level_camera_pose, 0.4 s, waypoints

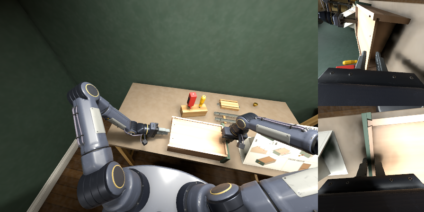R 402 685 282, 0 100 0, -98 0 19, 18. L 50 696 348, 95 30 4, -30 95 -1, 24. Base. Camera 1582, 0 78 63, 100 0 0
R601671321500600500402500519018 L513674337595530504470595499024 B500500500

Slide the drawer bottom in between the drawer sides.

R601671321500600500402500519000 L517675330600501504499600500024
